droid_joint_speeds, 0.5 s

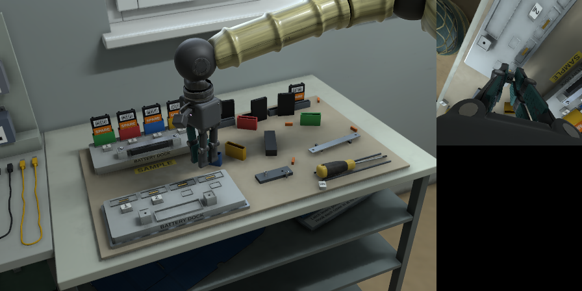R joints 108 25 72 96 105 79 -23, 754 7 108, 0 0 -100, 100 -1 0, 15. Torso joints 500. Base. Camera 71 503 667, 66 -52 -54, -64 -76 -5

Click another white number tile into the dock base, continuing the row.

[-0.05, -0.21, -0.07, -0.08, 0.00, -0.11, 0.69, 1.00, 0.000, 0.000, 0.000, 0.000]
